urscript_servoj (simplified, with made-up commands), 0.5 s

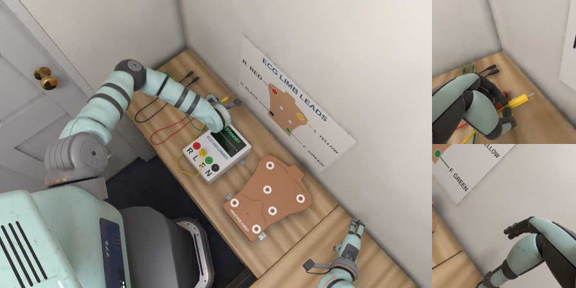R joints 79 36 -98 61 -129 -1 -133, 661 -57 142, 32 28 -91, 68 60 42, 81, tips 13 -10 103, 18 89 104, 3 90 105. L joints 33 68 -59 96 67 -112 -150, 418 496 45, 42 21 -88, 48 -88 2, 0, tips 15 -29 90, 16 -44 92, 5 -37 56. Torso joints 315. Base. Camera 317 -25 1056, 5 34 -94, 97 -23 -3
right: servoj([1.3857, 0.6206, -1.7055, 1.0728, -2.2601, -0.0171, -2.3181])
right: rq_move(0)
right: set_thumb([0.013, -0.010, 0.103])
right: set_index([0.018, 0.089, 0.104])
right: set_middle([0.003, 0.090, 0.105])
left: servoj([0.5720, 1.1831, -1.0278, 1.6841, 1.1737, -1.9483, -2.6231])
left: rq_move(255)
left: set_thumb([0.015, -0.029, 0.090])
left: set_index([0.016, -0.044, 0.092])
left: set_middle([0.005, -0.037, 0.056])
set_torso([0.315])
set_base([0.000, 0.000, 0.0000])

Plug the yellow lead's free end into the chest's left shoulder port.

right: servoj([1.3859, 0.6201, -1.7070, 1.0716, -2.2594, -0.0184, -2.3171])
left: servoj([0.7078, 1.4233, -0.8778, 1.8992, 1.8601, -2.1166, -2.4082])
left: set_thumb([0.016, -0.039, 0.086])
left: set_index([0.018, -0.035, 0.086])
left: set_middle([0.005, -0.038, 0.053])
set_base([0.000, 0.000, 0.0002])
